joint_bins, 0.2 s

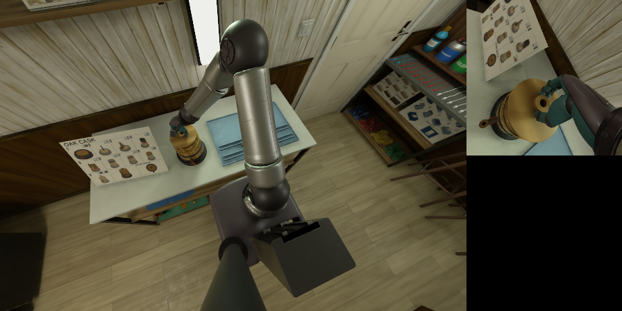R joints 1 43 26 108 -126 3 98, 525 225 233, 0 -1 -100, 76 65 -1, 31, tips 15 22 124, 25 68 126, 7 68 125, -10 42 56, -22 41 51. Torso joints 875. Base. Camera 1 134 919, 41 -15 -90, -35 -94 0

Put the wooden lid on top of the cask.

127 128 126 128 116 127 140 43 128 128 128 128 128 128 128 128 128 128 128 128 128 128 128 128 128 128 128
